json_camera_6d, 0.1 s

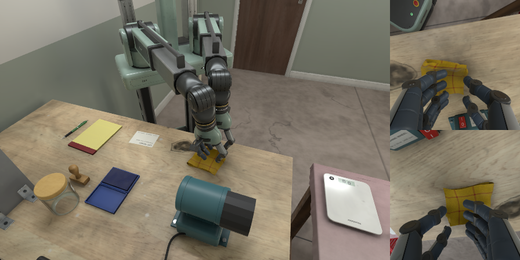R 57 91 717, 16 71 68, -82 -28 49, 30, tips 0 -24 145, 12 23 147, -12 23 147. L 82 59 752, 4 83 55, 84 27 -48, 30, tips 0 24 146, 12 -23 147, -12 -23 147. Camera 1482, -2 -75 -67
{"right": {"position": [0.057, 0.091, 0.717], "rotation": [-0.543, 0.642, -0.541, -0.824, -0.283, 0.490], "gripper": 0.030, "thumb": [0.000, -0.024, 0.145], "index": [0.012, 0.023, 0.147], "middle": [-0.012, 0.023, 0.147]}, "left": {"position": [0.082, 0.059, 0.752], "rotation": [0.548, -0.478, 0.687, 0.836, 0.274, -0.476], "gripper": 0.030, "thumb": [0.000, 0.024, 0.146], "index": [0.012, -0.023, 0.147], "middle": [-0.012, -0.023, 0.147]}}

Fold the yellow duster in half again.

{"right": {"position": [0.086, 0.121, 0.718], "rotation": [-0.538, 0.644, -0.544, -0.819, -0.246, 0.519], "gripper": 0.030, "thumb": [0.000, -0.024, 0.146], "index": [0.012, 0.023, 0.147], "middle": [-0.012, 0.023, 0.147]}, "left": {"position": [0.112, 0.089, 0.753], "rotation": [0.552, -0.476, 0.684, 0.830, 0.237, -0.505], "gripper": 0.030, "thumb": [0.000, 0.024, 0.146], "index": [0.012, -0.023, 0.146], "middle": [-0.012, -0.023, 0.147]}}
